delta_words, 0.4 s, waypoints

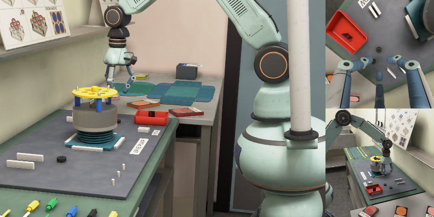R -149 331 1565, 0 100 0, -98 0 -21, 38, tips 0 -27 146, 23 13 146, -24 13 146. Base. Camera 465, 1 24 97, 100 -3 0

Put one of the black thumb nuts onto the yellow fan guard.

R right 1 down 99 away 4 ccw 14 open 1t500500500i501500500m500501500 B500500500
